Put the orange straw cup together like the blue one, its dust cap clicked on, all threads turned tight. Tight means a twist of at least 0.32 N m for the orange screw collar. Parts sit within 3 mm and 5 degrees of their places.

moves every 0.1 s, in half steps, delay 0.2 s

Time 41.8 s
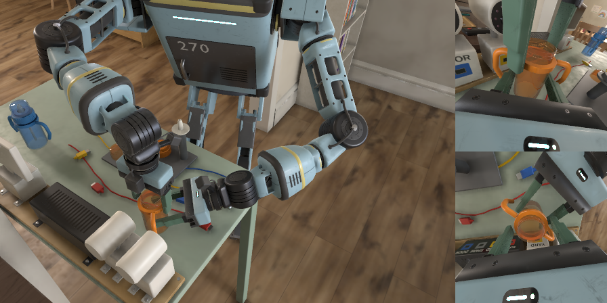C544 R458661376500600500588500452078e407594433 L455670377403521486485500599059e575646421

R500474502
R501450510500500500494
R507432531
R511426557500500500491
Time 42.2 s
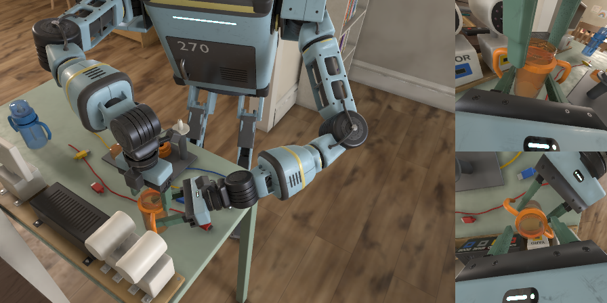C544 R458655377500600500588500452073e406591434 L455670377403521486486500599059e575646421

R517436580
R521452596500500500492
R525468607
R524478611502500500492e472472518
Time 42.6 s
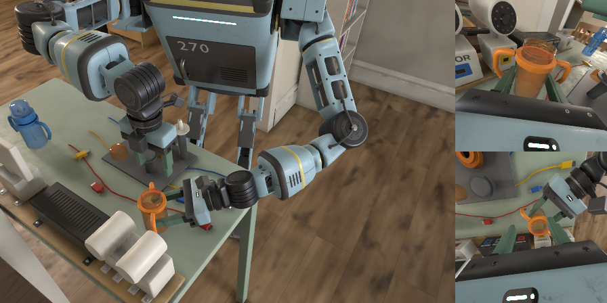C544 R462642393500600499588500452056e398583437 L455670377403521486485500599059e575646421

R524488613e481476514
R524496611502500500496e485482511
R523502602
R520510590
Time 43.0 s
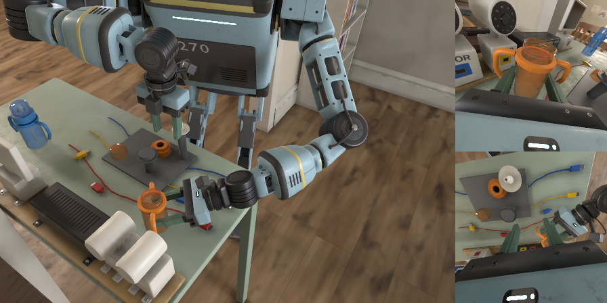C544 R467638417500600499588500452044e393577441 L455670377403521486485500599059e575646421

R514518568
R508520541
R504512518
R501504506
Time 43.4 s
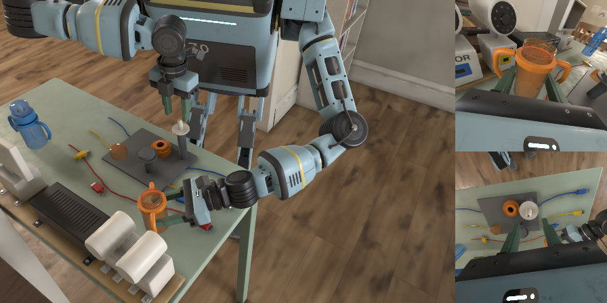C544 R469641432499600499588500452044e393578441 L455670377403521486485500599059e575646421

hold
hold
R500518500500500500497
R500536502500500500496
R500540502
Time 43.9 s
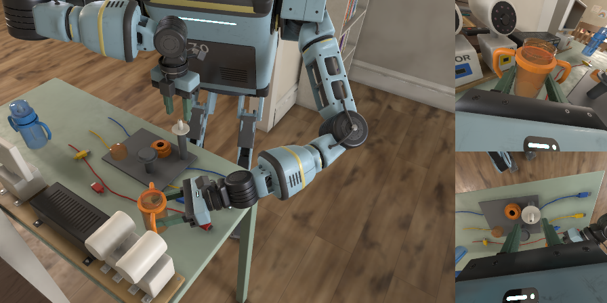C544 R470642433500600500588500452044e393579440 L455670377403521486485500599059e575646421

R500534500
R500524500
R500514500500500500470e504502498
R500506500
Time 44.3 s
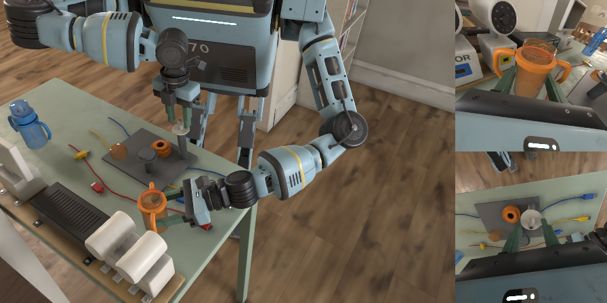C544 R470650433499600500588500452040e393583439 L455670377403521486486500599059e575646421

hold
hold
R500498500
R500482500
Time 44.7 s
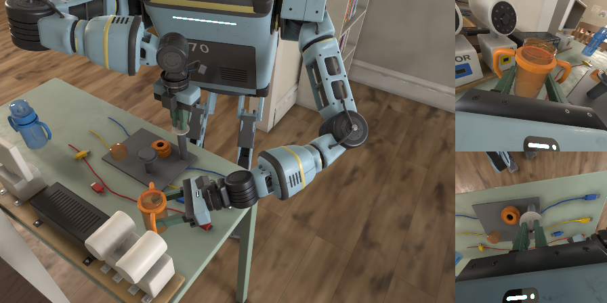C544 R470652433499600500588501452013e394583439 L455670377403521486485500599059e575646421

R500458500
R500432500
R500408500
R500390498e498438518
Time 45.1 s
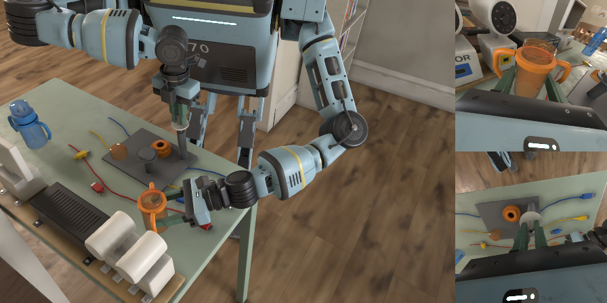C544 R470643433500600500588500452013e393579440 L455670377403521486485500599059e575646421

R499386492e500436520
R491402461
R483424424
R477452398
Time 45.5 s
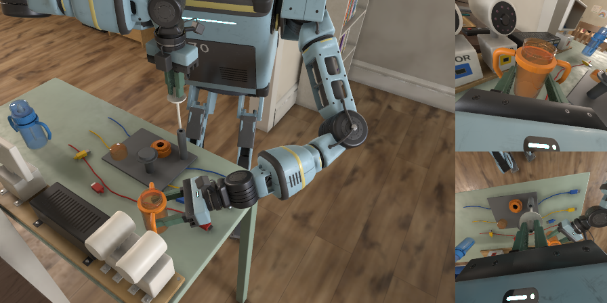C544 R469622432500600500588500452013e393568443 L455670377403521486485500599059e575646421

R474472385
R475488381e526508484
R475496379e534508481
R475508379e538514479
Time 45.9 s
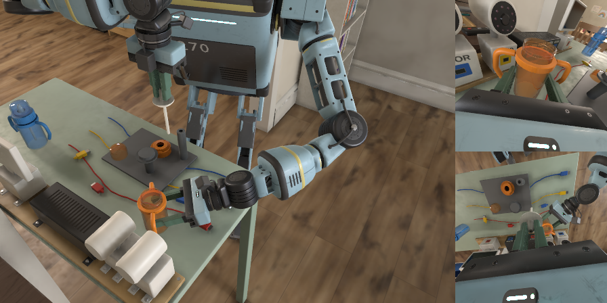C544 R464612406500600501588500452013e396567442 L455670377403521486485500599059e575646421

R475520381
R477546394
R482570412
R489596449
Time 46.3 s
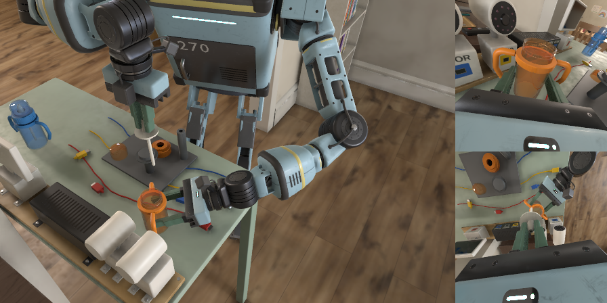C544 R459614383500600501588500452013e404570438 L455670377403521486485500599059e575646421

R495610484
R498602500500500500500
R500580500
R502560500
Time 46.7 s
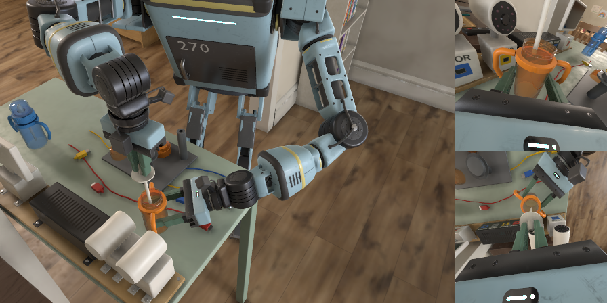C544 R457637374500600500588500452013e408584434 L455670377403521486485500599059e575646421

R502546500
R500528500
hold
hold
